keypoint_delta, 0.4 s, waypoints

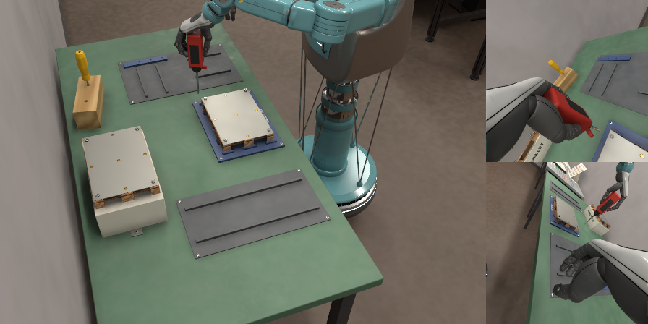R -39 892 1675, 0 100 0, -22 0 -97, 26, tips 15 26 124, 24 67 126, 6 67 125. L -140 796 1267, 0 100 0, 99 0 -11, 36, tips 16 -21 124, 24 -72 125, 6 -72 125. Base. Camera 1016, 0 70 71, 100 0 0

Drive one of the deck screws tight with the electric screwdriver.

R499500500501501503499501495t500499500i500500500m500500500 L499500499485499503515499499t504464487i498520495m499518493 B465496512
